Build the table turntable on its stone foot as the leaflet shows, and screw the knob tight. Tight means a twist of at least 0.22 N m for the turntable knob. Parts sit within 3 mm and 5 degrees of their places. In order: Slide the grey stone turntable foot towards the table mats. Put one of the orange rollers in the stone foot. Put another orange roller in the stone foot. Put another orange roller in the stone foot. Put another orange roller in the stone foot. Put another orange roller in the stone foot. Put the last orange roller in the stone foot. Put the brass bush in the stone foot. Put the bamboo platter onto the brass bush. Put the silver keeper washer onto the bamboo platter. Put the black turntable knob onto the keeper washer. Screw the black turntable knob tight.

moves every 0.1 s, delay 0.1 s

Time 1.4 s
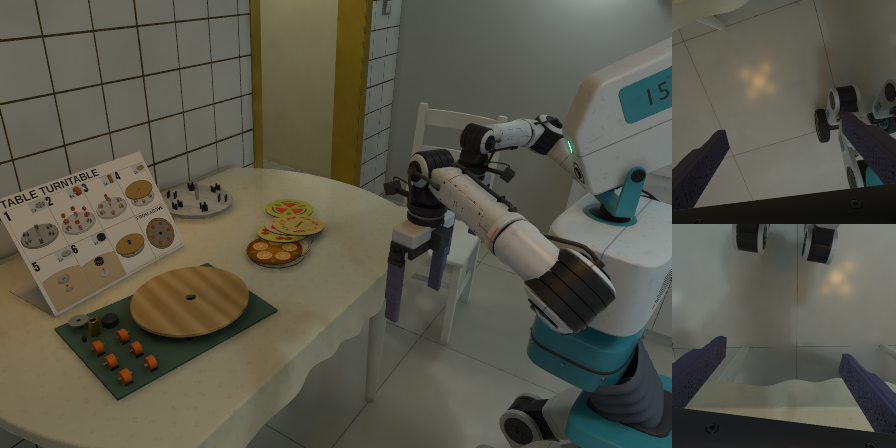C528 R582663536500600500433500425128e639606584 L542649453500600500567500575128e576594387

hold
R500498500 L500498500
R500492500e500492500 L500492500e500492500
R500484500e500483500 L500484500e500483500
R500478500e500478500 L500478500e500478500
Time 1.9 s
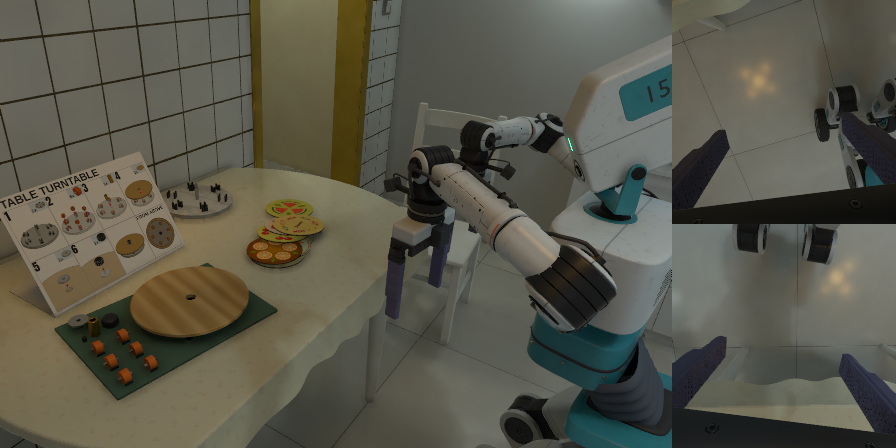C528 R582660536500600500433500426128e639605583 L542646453500600500567500575128e576593387

R500474500e500477499 L500474500e501477501
R500474500e500478499 L500475500e501478501
R500479500e500480500 L500479500e500480500
R500481500e500480500 L500481500e500480500
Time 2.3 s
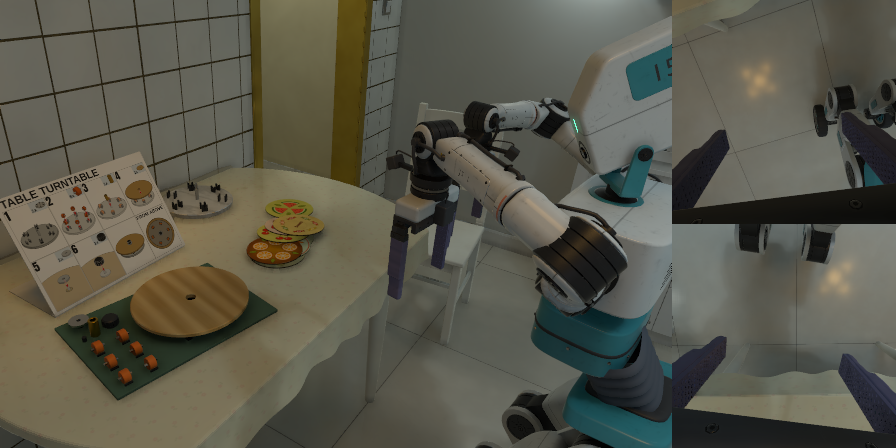C528 R582649536500600500433500426128e639595583 L542636453500600500567500575128e577583387

R500481500e500480500 L500481500e500480500
R500481500e500480500 L500481500e500480500
R500482500e500481501 L500481500e499481500
R500486500e500482501 L500485500e499482499
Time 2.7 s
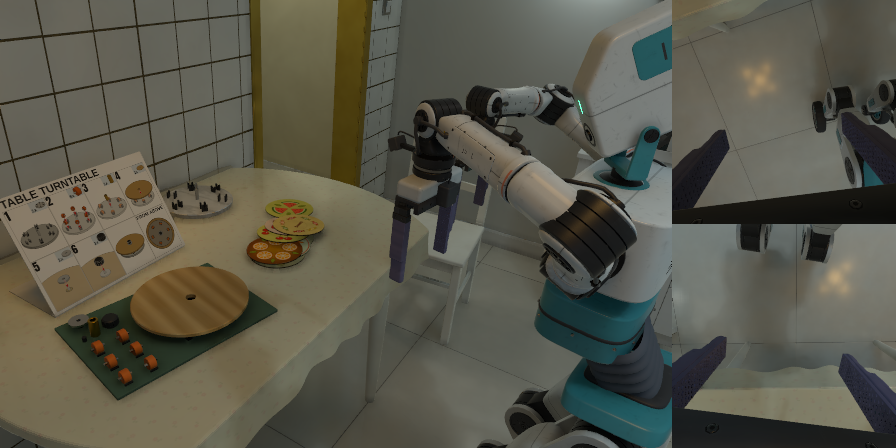C528 R582640536500600500433500425128e639586583 L542627453500600500567500575128e577574388

R500492500e500489501 L500492500e499489499
Le499496499
hold
hold
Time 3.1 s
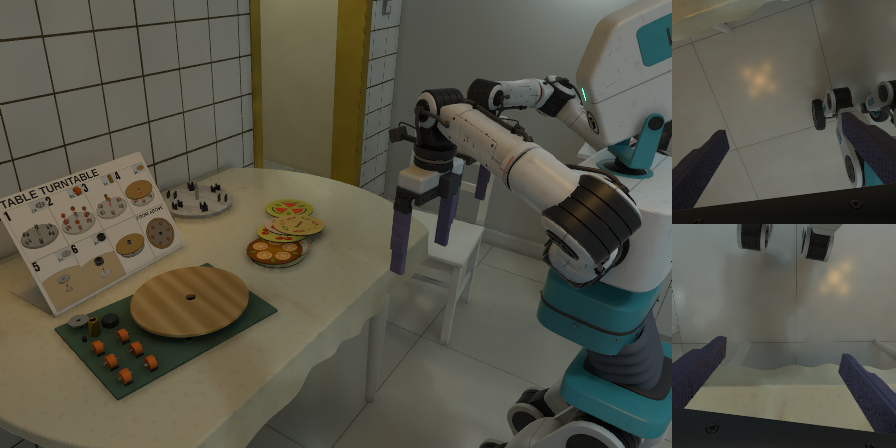C528 R582638536500600500433500425128e639581584 L542624453500600500567500575128e576569387

hold
B501500503
B505500509
B509500517
B514500525
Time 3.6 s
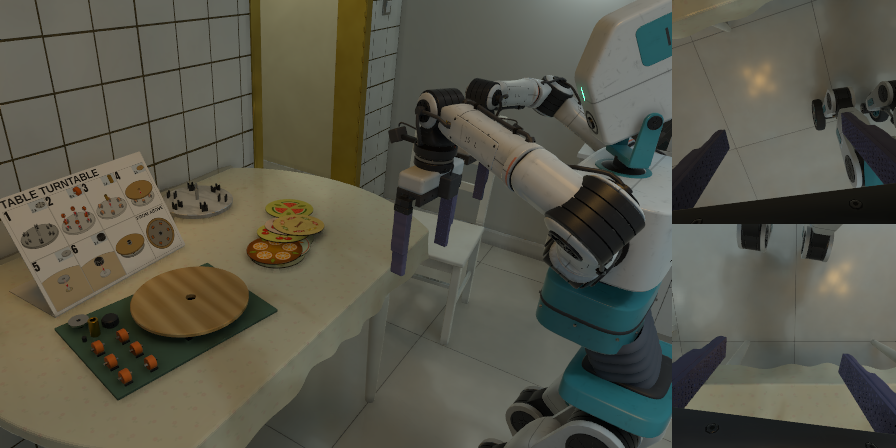C528 R580637535500600500435500424128e637581584 L542624452500600500565500576128e577569387

B518501533
L500500499 B522501540
R499500499 B526501547
B529501554
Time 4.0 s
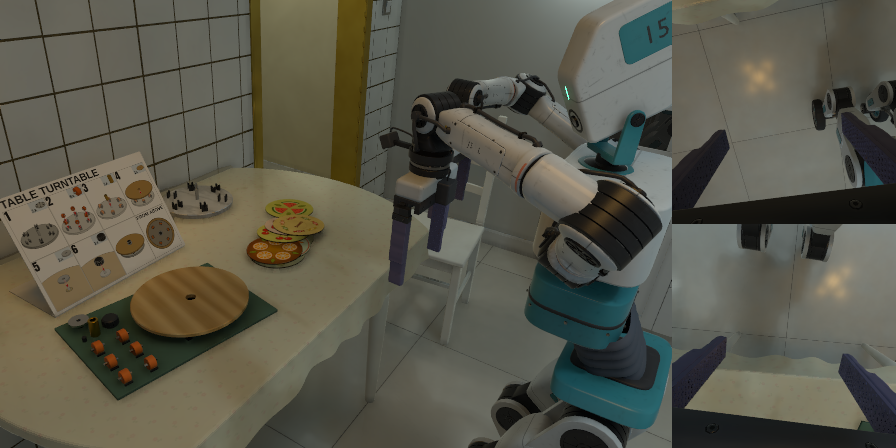C528 R568638532500600500443500418128e621581586 L539624444500600500557500582128e580569384

B532502560
B535502565
B538502569
B539503573
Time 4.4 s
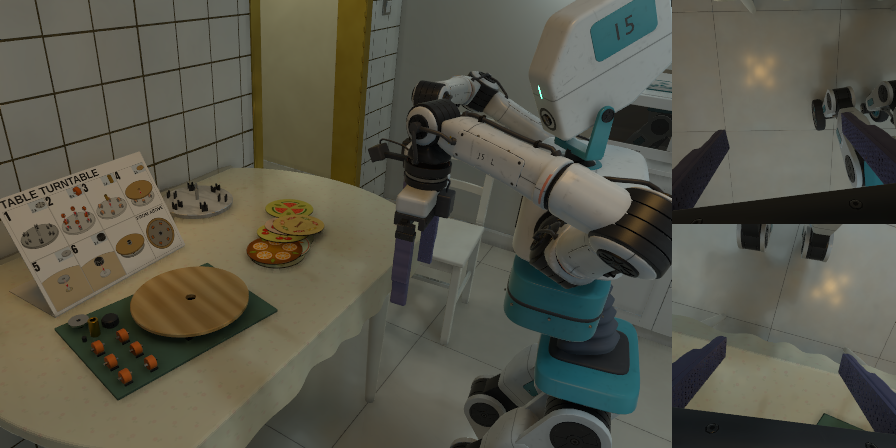C528 R548637523500600500460500408128e591581586 L536624432500600500540500592128e588570380

B541503577
B543503579
R500500499 L500500499 B544503581
B544504581
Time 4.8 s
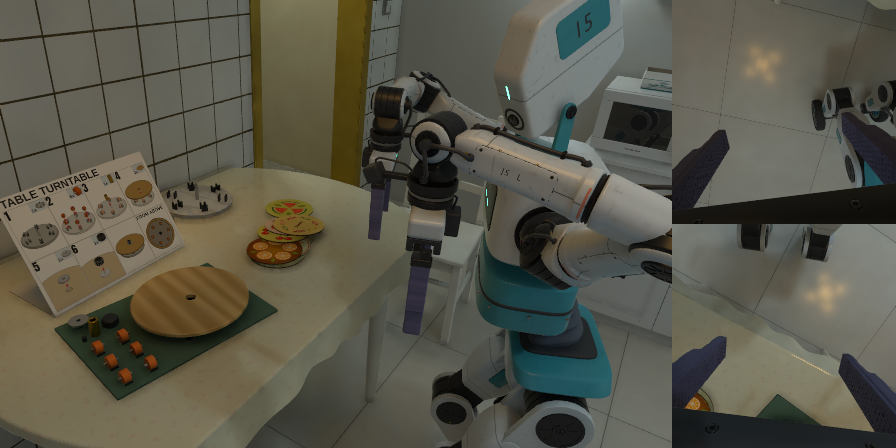C528 R525637506500600500483500402128e553581579 L535624415500600500517500598128e598570377

B543504581
B543503581
B542503579
B541503577
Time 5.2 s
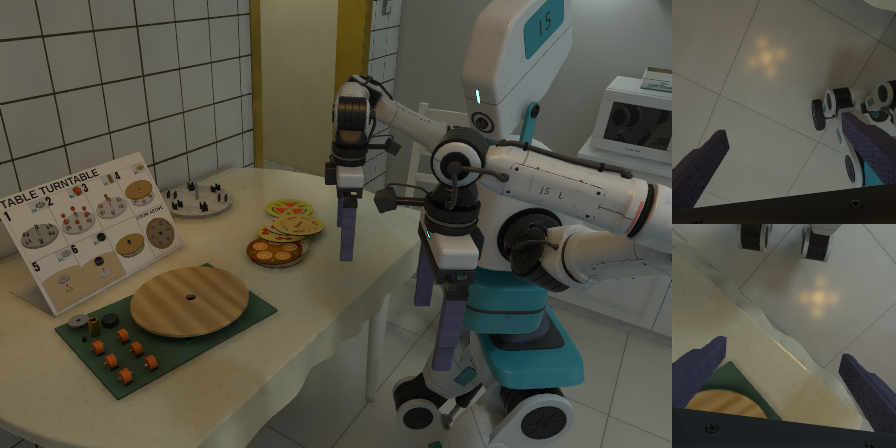C528 R507637484500600500508500400128e516581561 L539624398500600500492500600128e609570377

B540503573
B538502569
B535502565
B531502560
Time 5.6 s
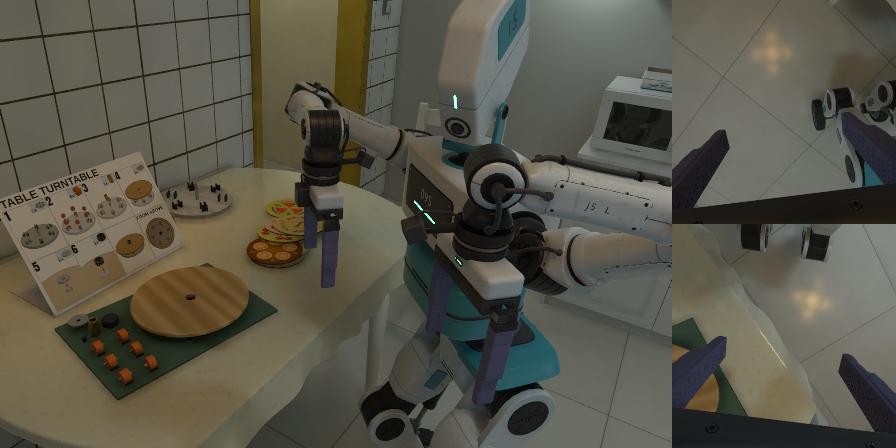C528 R495638461500600500529500404128e487581537 L546624384500600500471500596128e619570379

B528501553
B525501547
R500500501 L499500501 B522501540
B518501532
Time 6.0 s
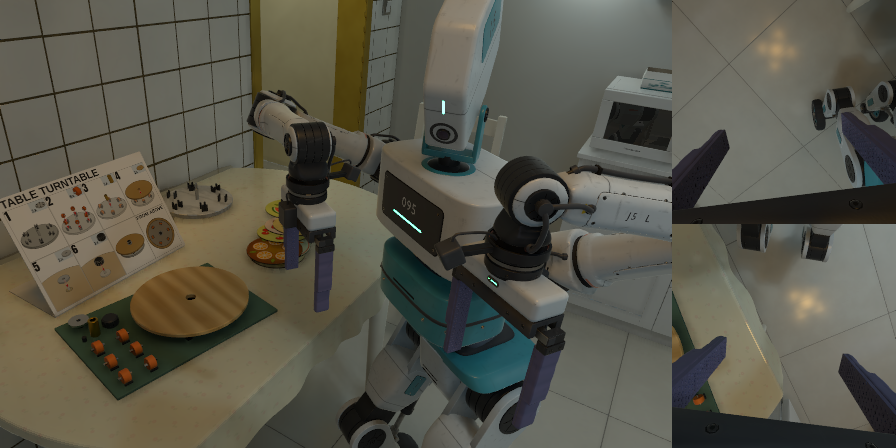C528 R491638443500600500544500410128e469581516 L553624375500600500456500590128e626570382

R500500500 B513500525
B509500517
R500500502 L500499501 B505500509
R499500501
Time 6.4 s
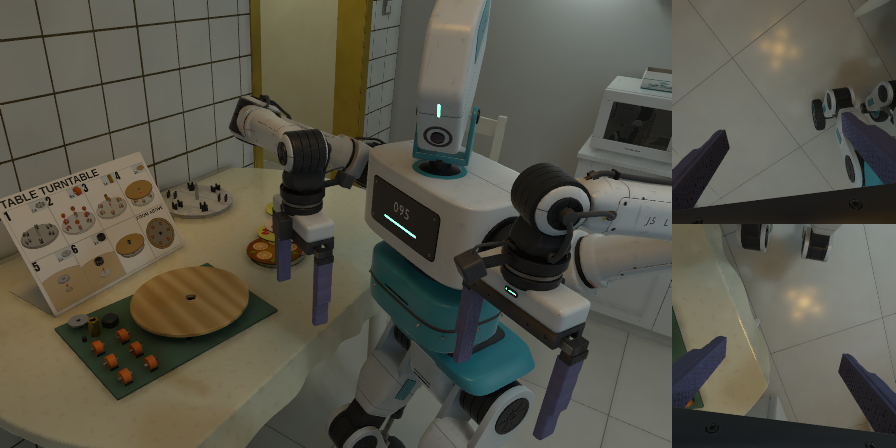C528 R490638435500600500550500413128e462581505 L556624372500600500450500587128e629570384

hold
hold
hold
hold
R496504504500503500500
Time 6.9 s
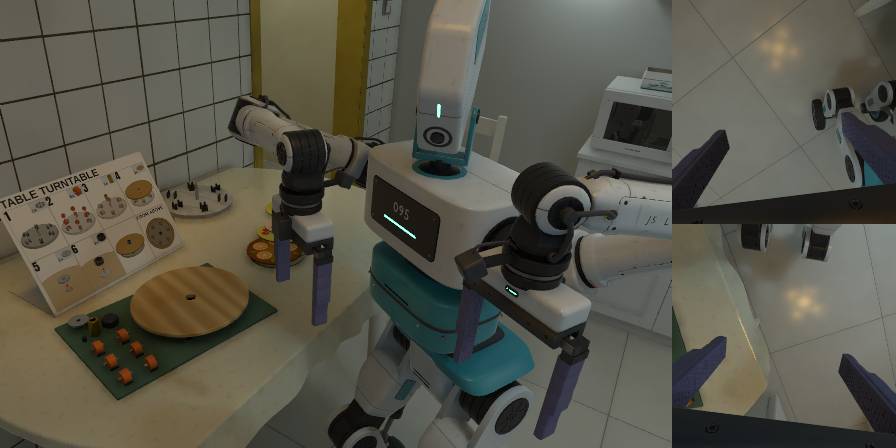C528 R489638435500600500550500413128e461581504 L556624372500600500450500586128e629569384

R490511511501508499500
R477524524501517497500
R465538537501527495500
R458547547501534494500
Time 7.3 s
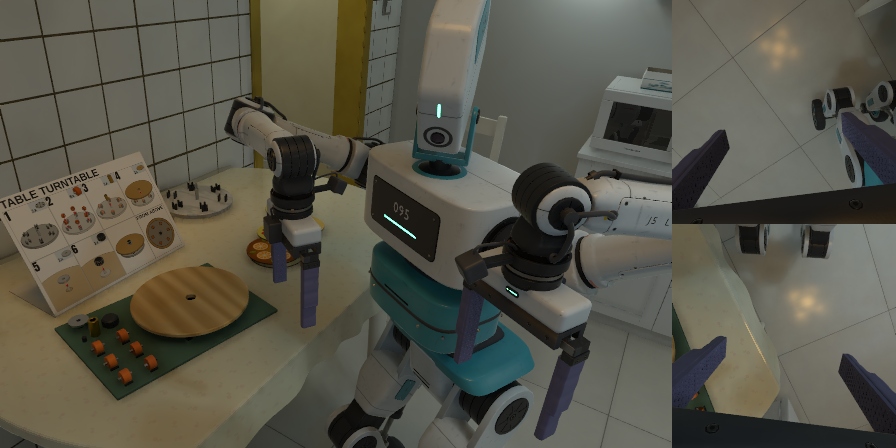C528 R484643440502600501538500407128e457584510 L556624371500600500450500586128e629569384

R456551551501537493500e482529565
R456552552500537493500e490529569
R457550553499537493460e498530569
R459541554499538494460e507526569
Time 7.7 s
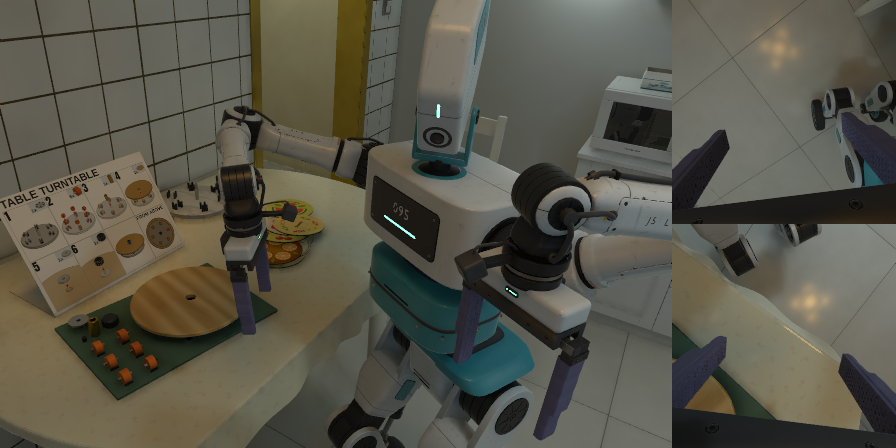C528 R465665462512599497484499401128e449597539 L556624372500600500450500586128e629570384

R460529554498538494460e516520568
R461515553497538495500
R462505554496538496460
R464501555495538496460
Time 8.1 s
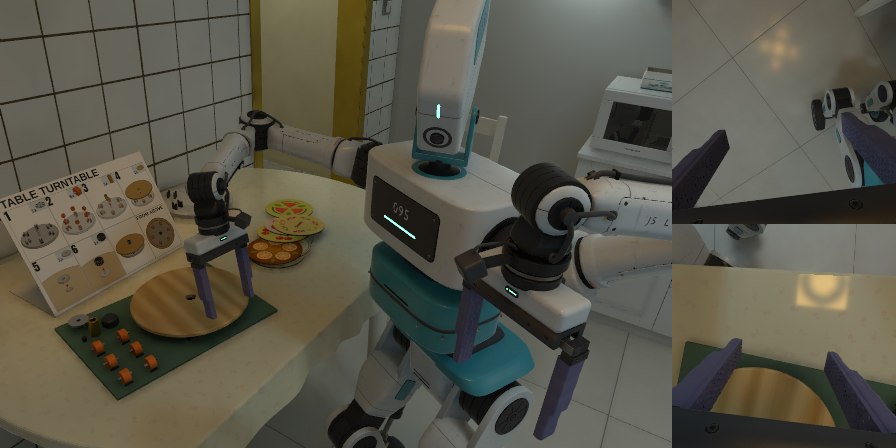C528 R447678486516597484432500427088e456607569 L556624372500600500450500586128e629570384

R464499556494538497477
R465499556494538498500
R466499557494538499500
R467499559494538500500
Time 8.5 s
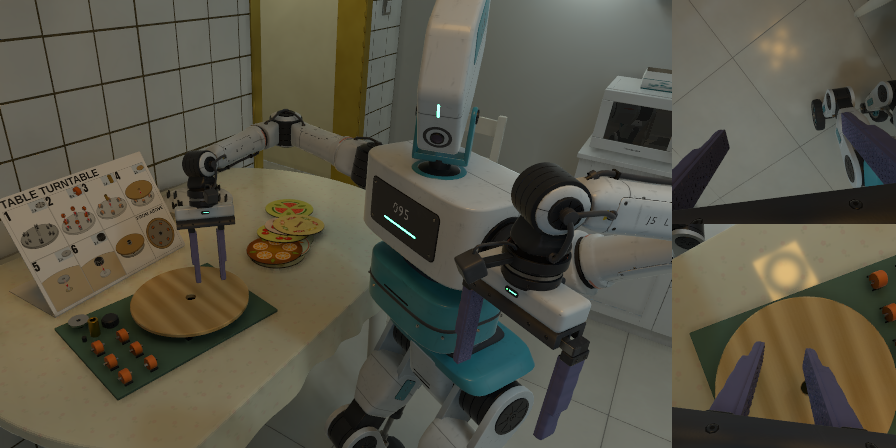C528 R432678510507594468403500477044e472612592 L556624372500600500450500586128e629570384

R468499560494537500500
R470499561494537501500
R471500563495538503500e540510518
R473499565495538504500e537510515
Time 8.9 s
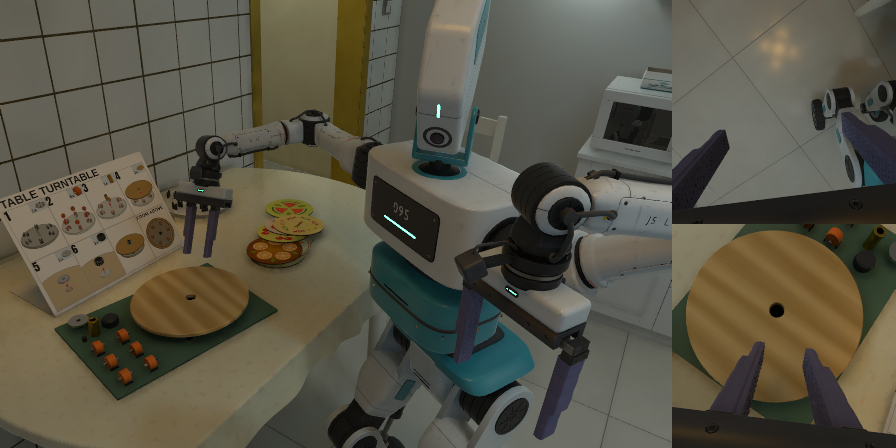C528 R418678537486591460406501534044e490615604 L556624372500600500450500586128e629570384

R475499565495538504500e535508512
R477499568496538505500e532507509
R478499569497538506500e526507506
R480499571498538506500
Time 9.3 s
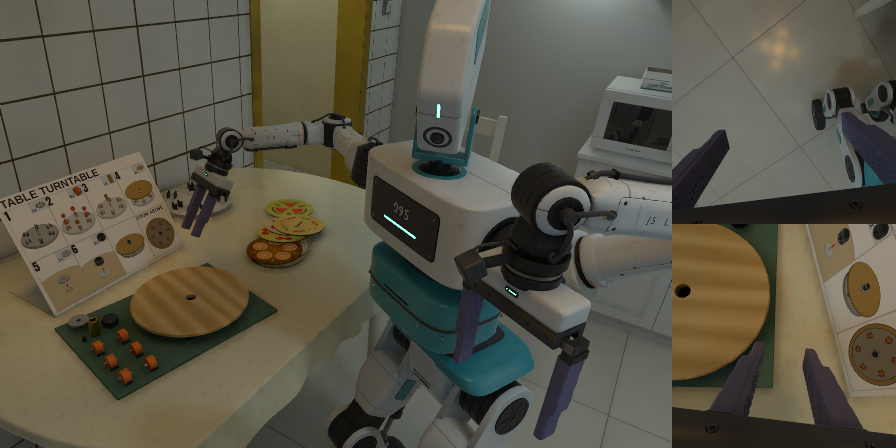C528 R407678566460586469440500580044e506619610 L556624372500600500450500586128e629569384

R483499573498539507500
R486499574499539507500e512501502
R488499576501538507500e507501501
R490501576502538507500e500499500
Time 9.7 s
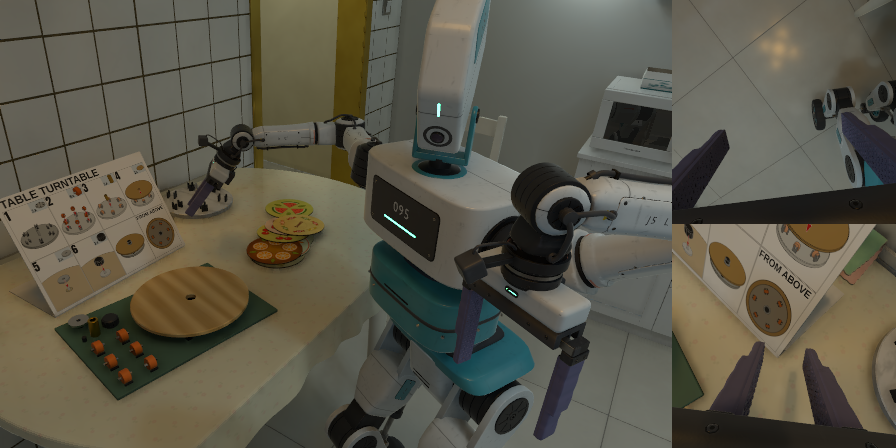C528 R399677598441581496495501600044e514620611 L556624372500600500450500586128e629569384

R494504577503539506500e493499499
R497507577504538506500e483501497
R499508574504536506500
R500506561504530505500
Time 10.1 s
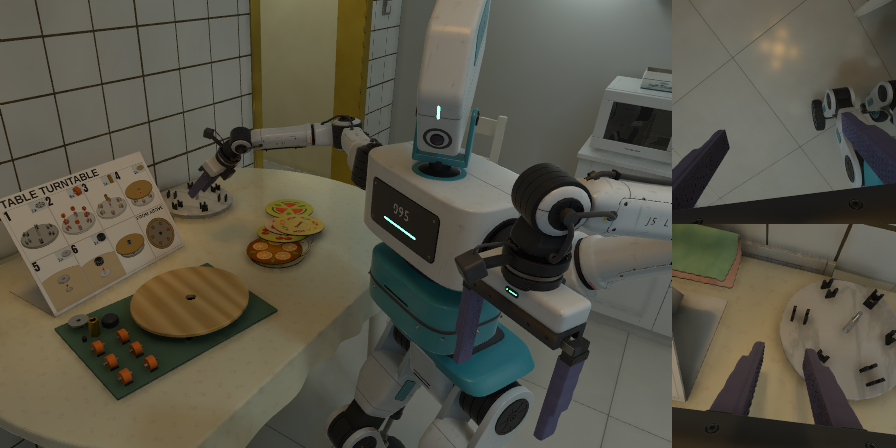C528 R397679632442575533550500586044e510621611 L556624372500600500450500586128e629570384

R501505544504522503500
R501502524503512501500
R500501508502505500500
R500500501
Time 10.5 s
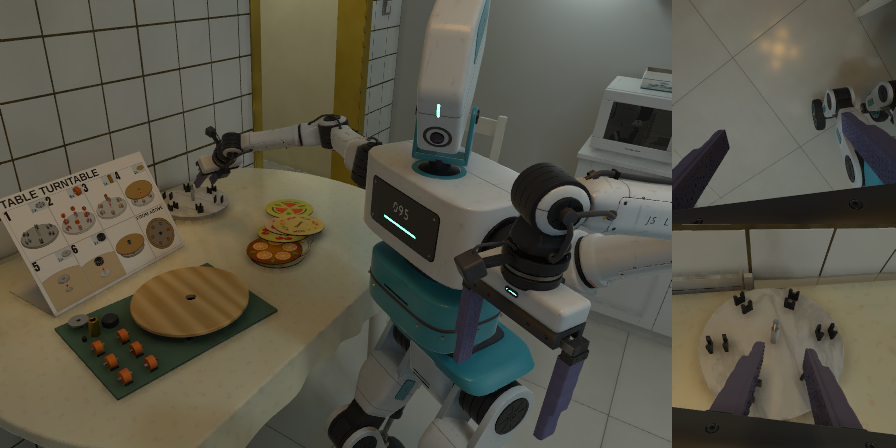C528 R397681653453570554576501565044e502619609 L556624372500600500450500586128e629569384

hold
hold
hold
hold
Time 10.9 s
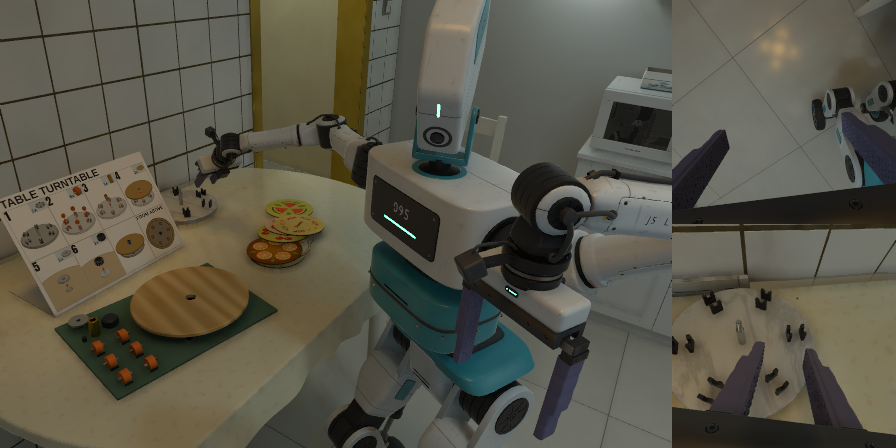C528 R397681653454569555577500564044e501619608 L556624372500600500450500586128e629569384

R497501497500499500500
R493501494500498500500
R486501487500495500500
R479502480501493501500
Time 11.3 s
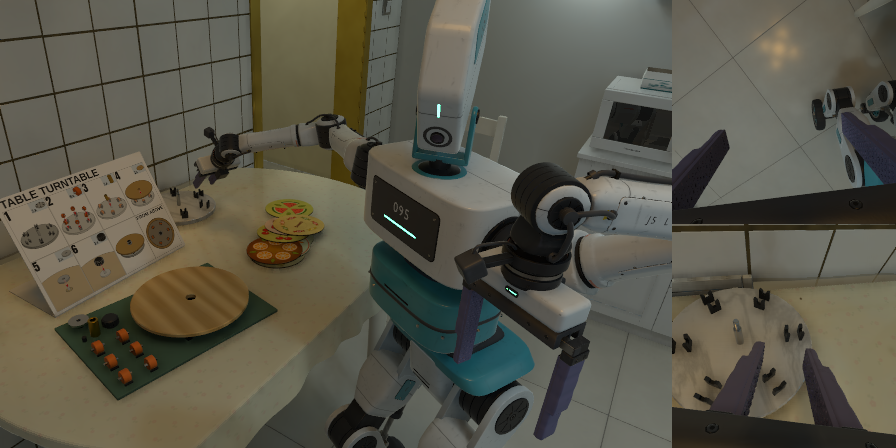C528 R396682652453569555576500565044e500619608 L556624372500600500450500586128e629569384

R476503479501493501500
R477505482501493501500
R481510493500495500500
R484515504
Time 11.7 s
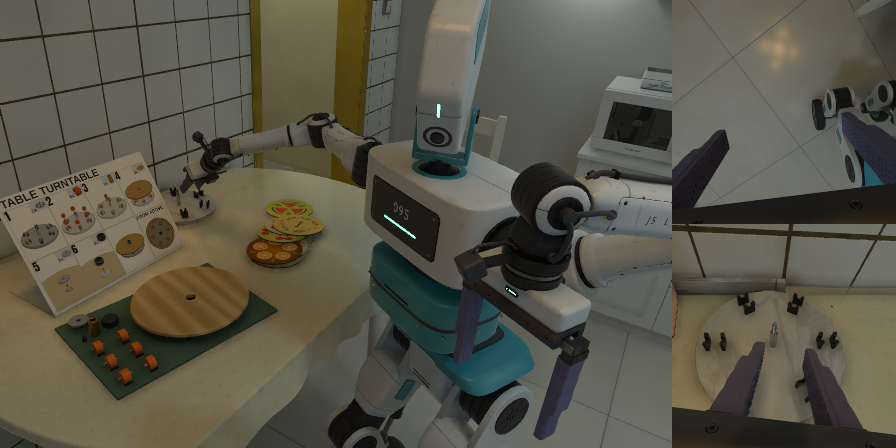C528 R386683643447568551569500573044e494617606 L556624372500600500450500586128e629569384

R483519511
R483521515
R483521516
R484520515
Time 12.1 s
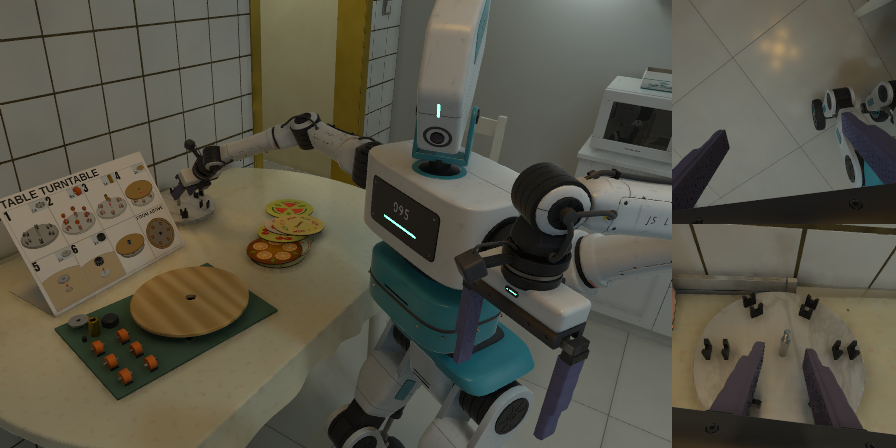C528 R379691647446569549568500574044e483616600 L556624372500600500450500586128e629569384

R488515511
R492509507
R496504504
hold
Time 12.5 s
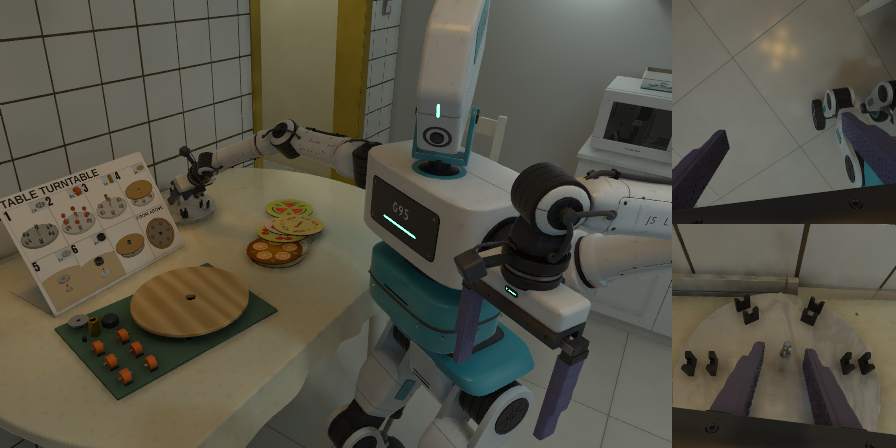C528 R373698652446568549568500574044e472620591 L556624372500600500450500586128e629569384

hold
hold
hold
R500500501500500500460
R500500500500500500460
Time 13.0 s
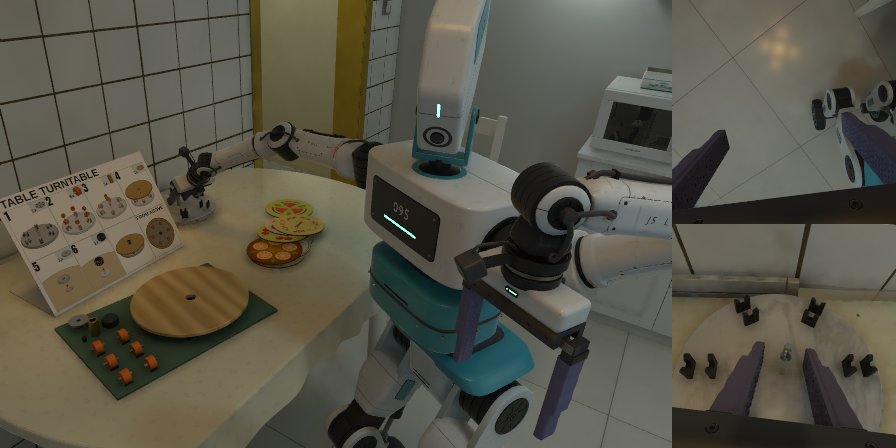C528 R373698653446568549568500574044e471621590 L556624372500600500450500586128e629569384

R500500500500500500460
hold
hold
hold
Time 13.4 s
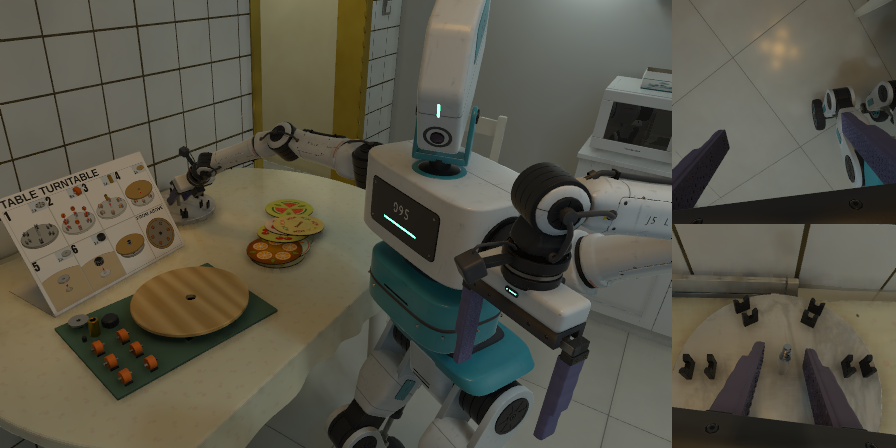C528 R373698653446568549568500574044e471621590 L556624372500600500450500586128e629569384

hold
R500500500500500500479
hold
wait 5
R502500499
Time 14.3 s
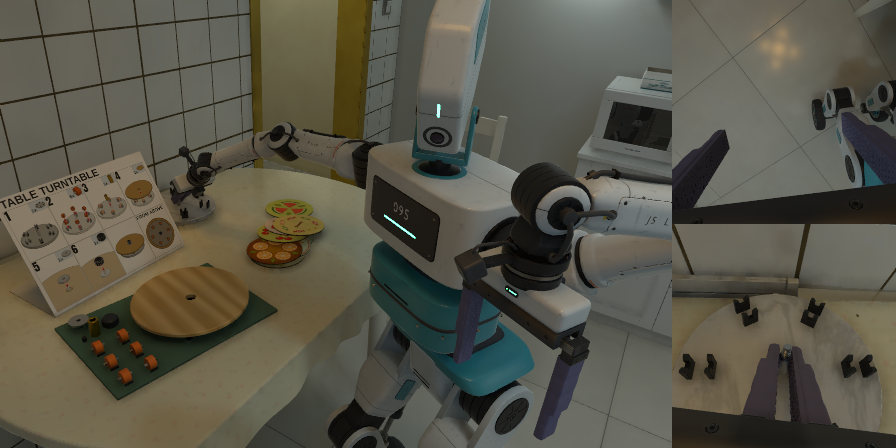C528 R373698653446568549568500574012e471621590 L556624372500600500450500586128e629569384

R505500497
R513501493
R521501488
R526501485
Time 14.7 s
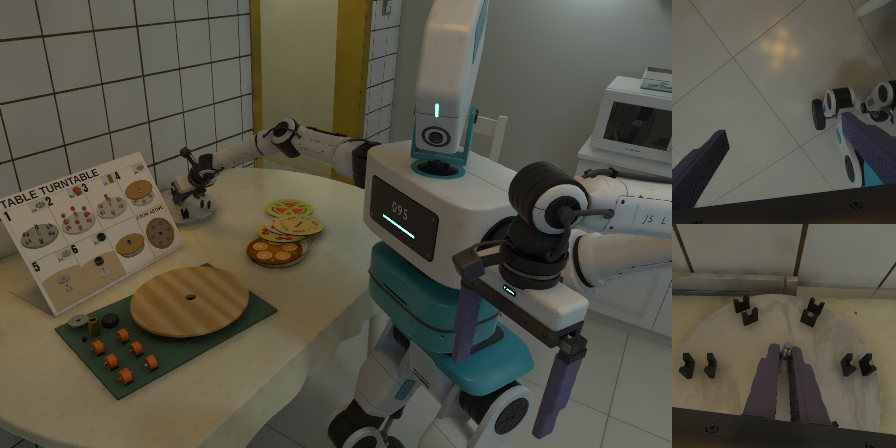C528 R375698651446568550568500573011e473619592 L555624372500600500450500586128e629569384

R529500483
R532500483
R531500484e532496518
R531500484e528495515
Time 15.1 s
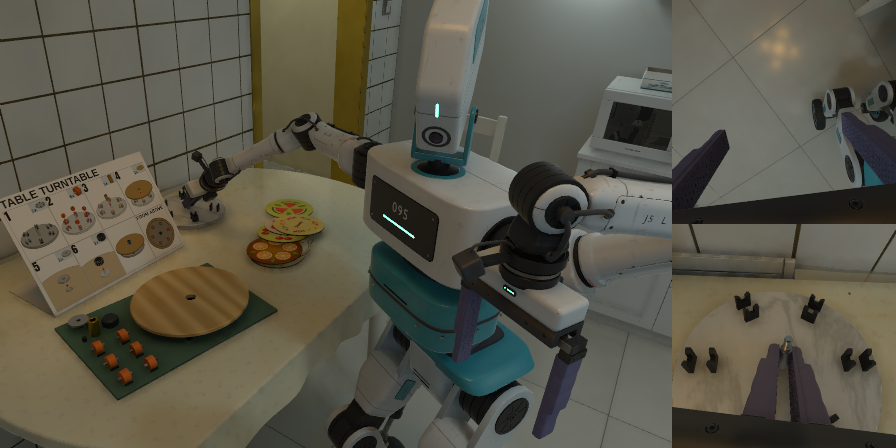C528 R385698645445567549567500575012e486617602 L556624372500600500450500586128e629569384

R531499485e527496513
R532499486e525496512
R531499486e525498509
R532499485
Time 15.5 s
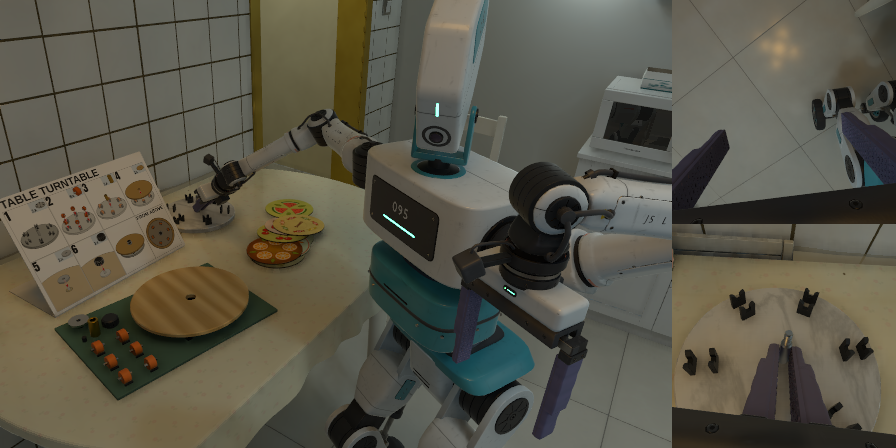C528 R395698639445568549566500575012e497615607 L556624372500600500450500586128e629569384

R532498485
R531499486
R529499486
R526499488
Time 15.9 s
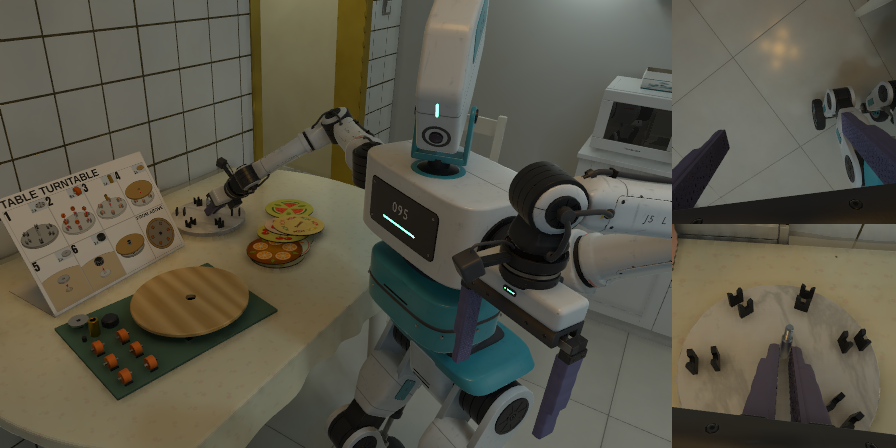C528 R406698633445568549567501575012e506614610 L556624372500600500450500586128e629569384

R520498492
R507500495
R502502499
R501501500
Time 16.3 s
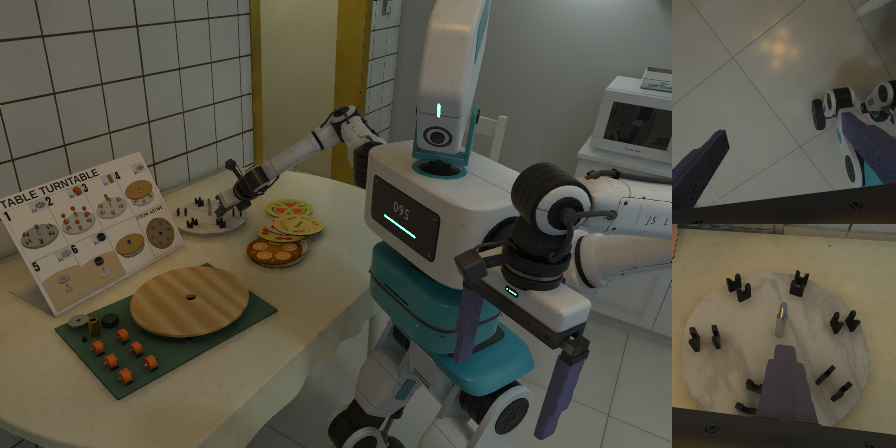C528 R412698630446568549568500574000e512613611 L556624372500600500450500586128e629569384

hold
R500500500500500500532
hold
hold
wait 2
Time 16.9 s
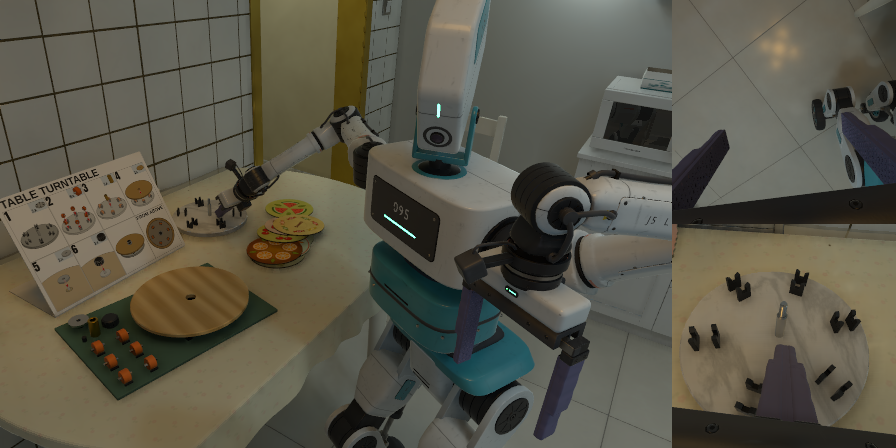C528 R412698630446568549568500574005e512613611 L556624372500600500450500586128e629569384

hold
hold
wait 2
R499500501
R498500501
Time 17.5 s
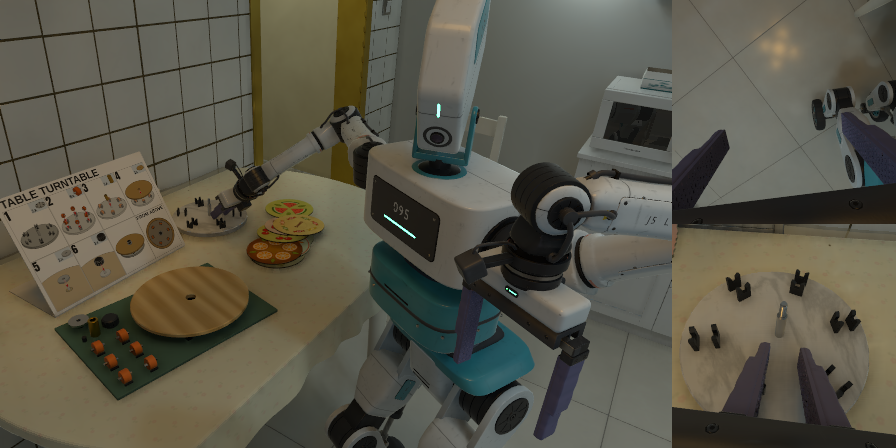C528 R412698630446568549568500574032e512613611 L556624372500600500450500586128e629569384

R492500505
R485500510
R480501513
R478501515
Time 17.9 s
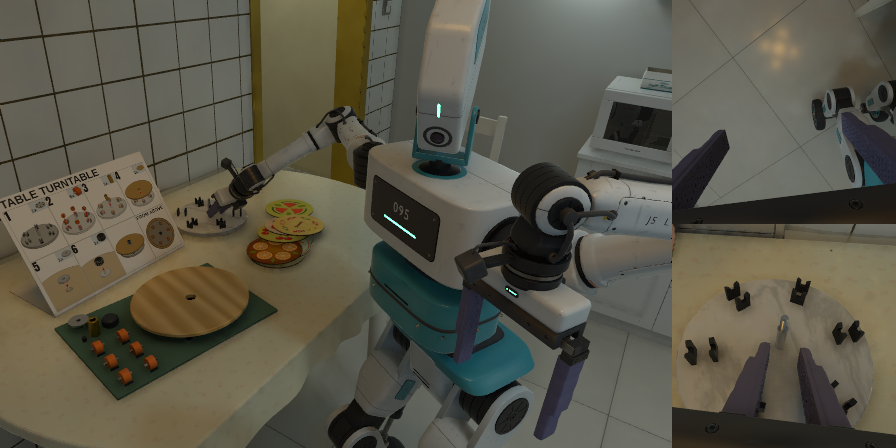C528 R408698633446568549568500574032e509614610 L556624372500600500450500586128e629569384

R481500513
R487500509
R494500504
hold
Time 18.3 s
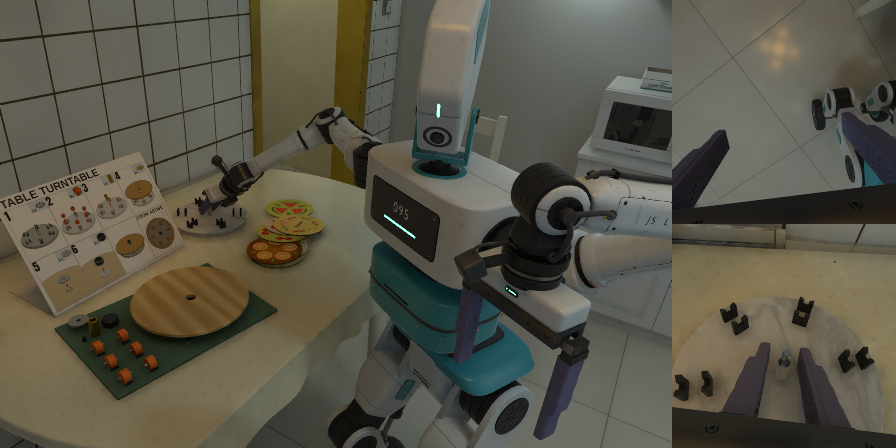C528 R401698638446568549568500574032e502614609 L556624372500600500450500586128e629569384

R500500500
R500500500500500500468
hold
hold
hold
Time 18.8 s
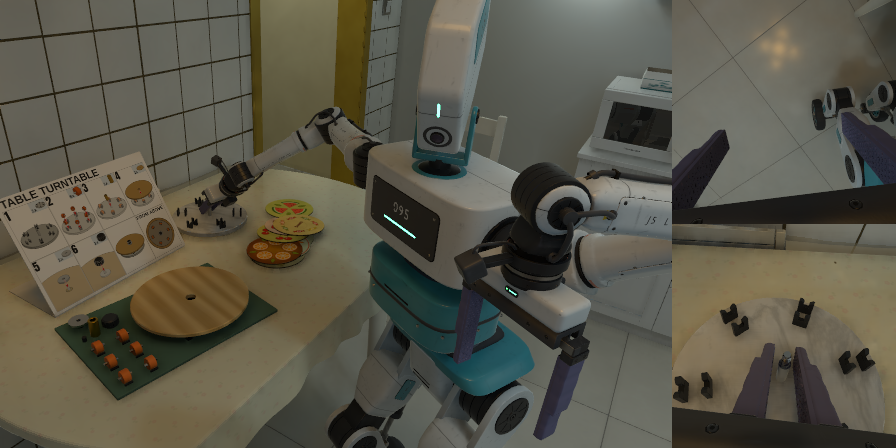C528 R400698638446568549568500574012e501614609 L556624372500600500450500586128e629569384

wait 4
R501500499
R503500498
R508500495
R514500491
R520500487
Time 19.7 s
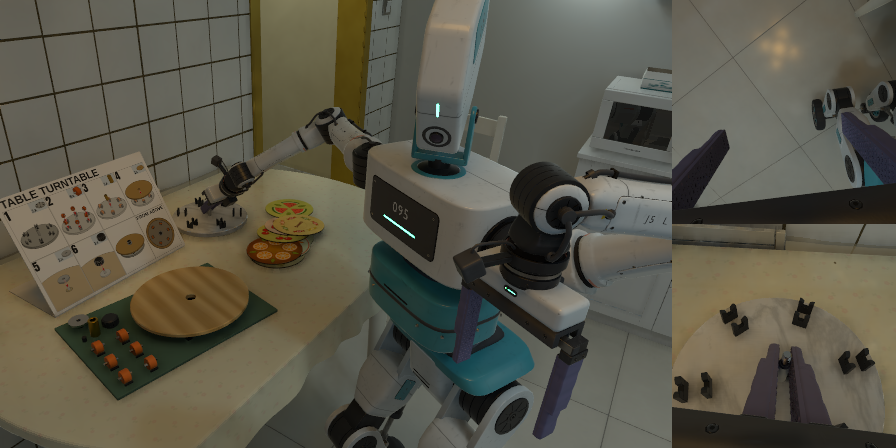C528 R401698638446568550567500574012e502614609 L556624372500600500450500586128e629569384

R523500485
R523500486
R521500488
R517500492
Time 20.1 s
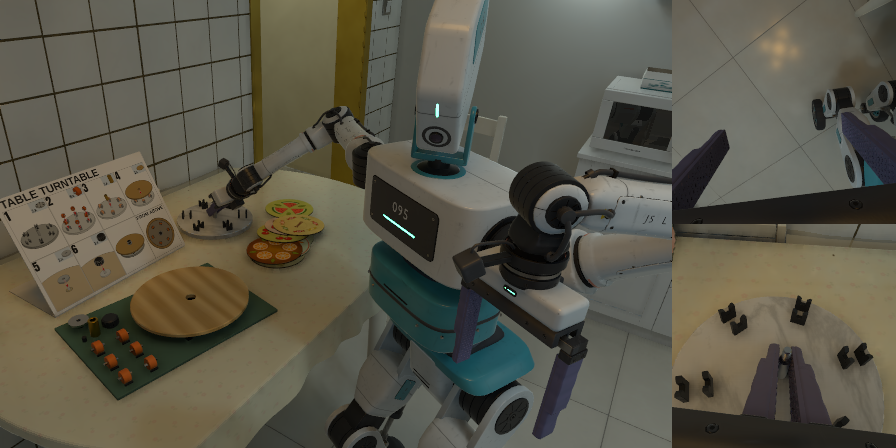C528 R407698634445567550567500574011e507613610 L556624372500600500450500586128e629569384

R513500494
hold
hold
hold
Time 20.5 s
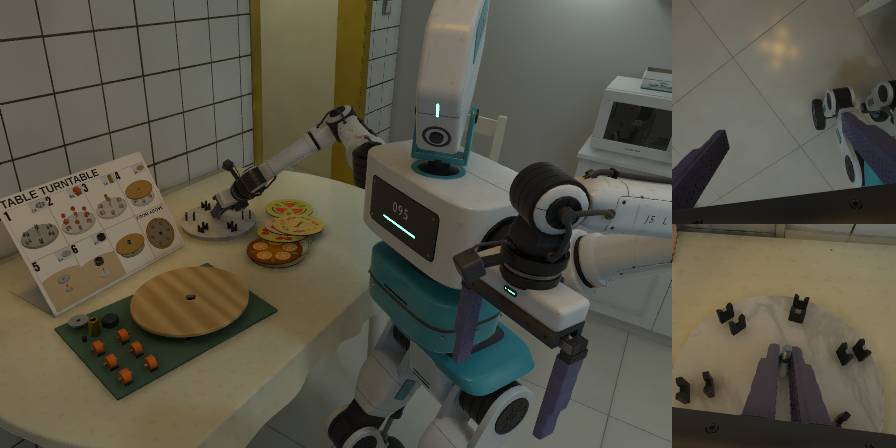C528 R410698632445568550567500574012e510613611 L556624372500600500450500586128e629569384

hold
R500499500500500500500
hold
hold
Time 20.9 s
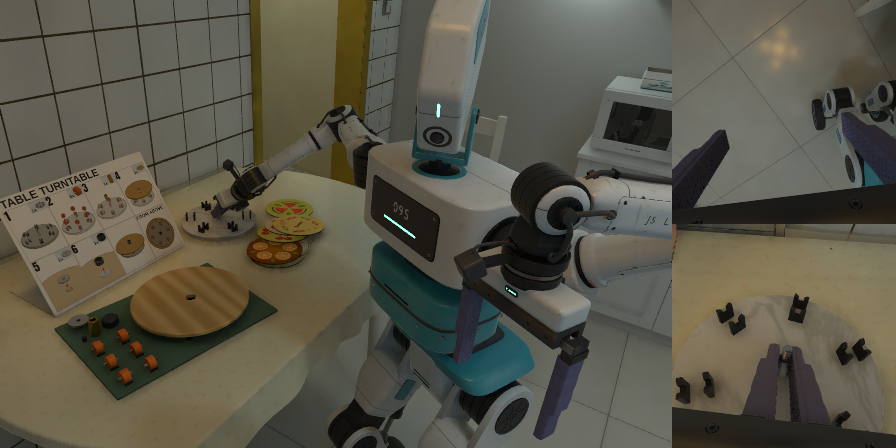C528 R410698632446568550567500574012e509613611 L556624372500600500450500586128e629569384

R501499500
R501499500500500500528
hold
hold
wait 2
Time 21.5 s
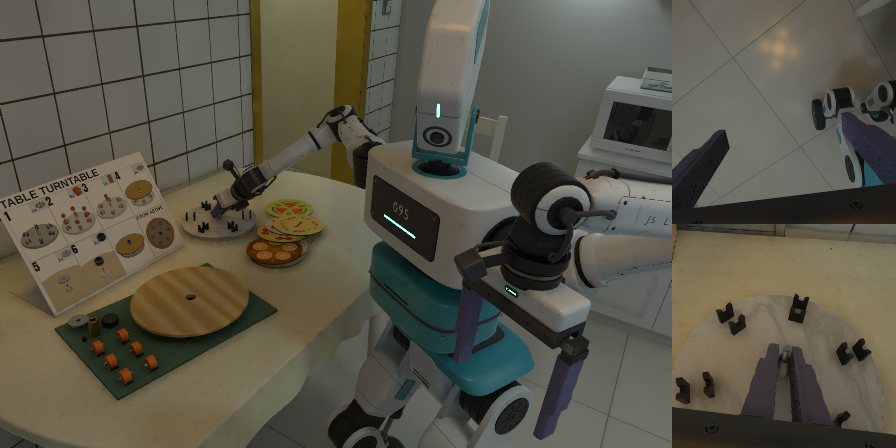C528 R410698632446568550567500574024e509613611 L556624372500600500450500586128e629569384

hold
hold
R502497500
R504492499
R504480499
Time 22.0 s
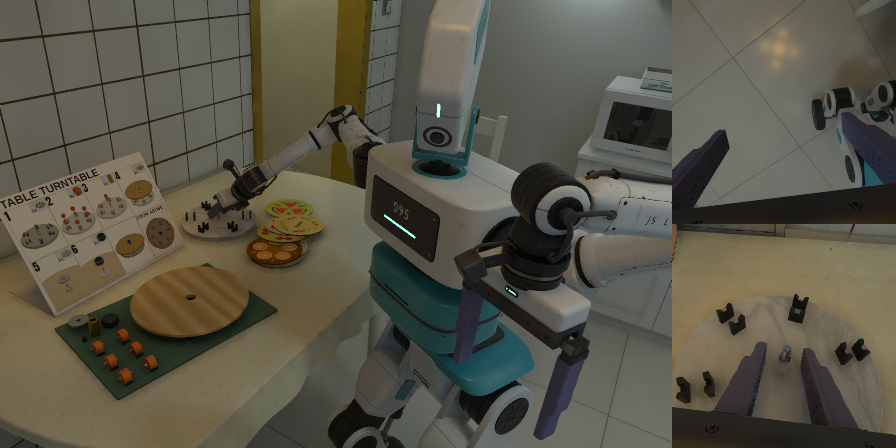C528 R411698631446568549567500574040e510613611 L556624372500600500450500586128e629569384

R501468498499500499503
R498463489499497498500
R495464475498493497500
R492475458497489495500
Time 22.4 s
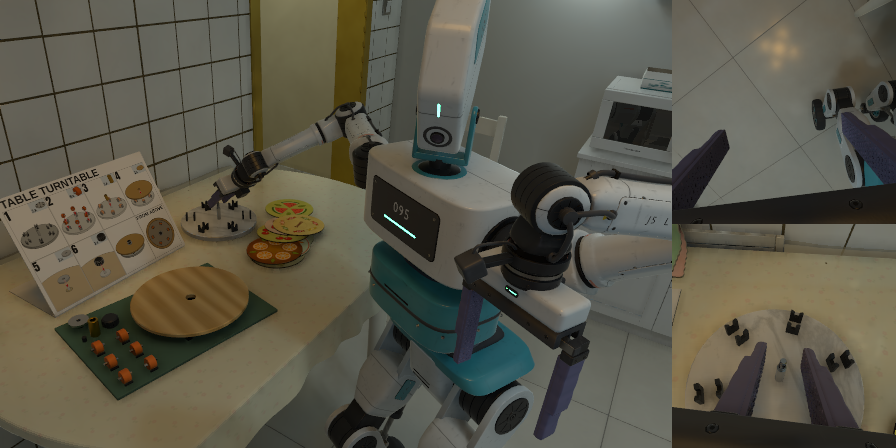C528 R411686629446569548566500575040e516610612 L556624372500600500450500586128e629569384

R489488443496484492500e491500499
R488497435496482490500
R488501432497481490500
R489503431497481490500
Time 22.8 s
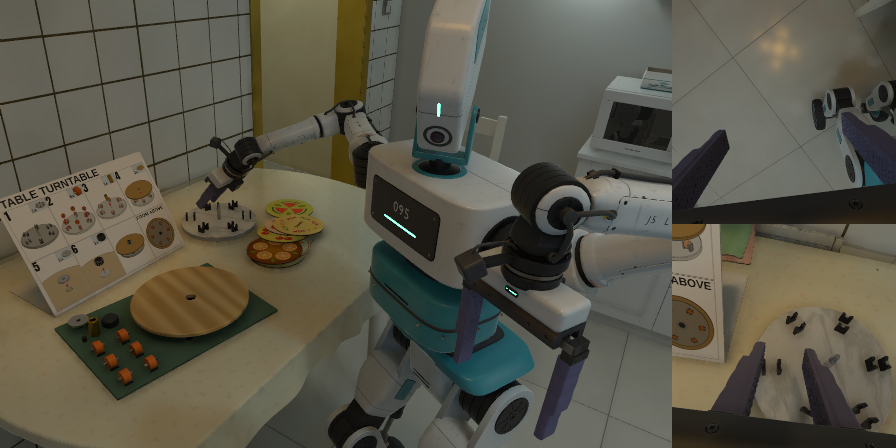C528 R407678606445577532548498588043e512609611 L556624372500600500450500586128e629569384

R489502432498481490500
R489502433499481490500
R490502433499481489500
R490502433500481489500
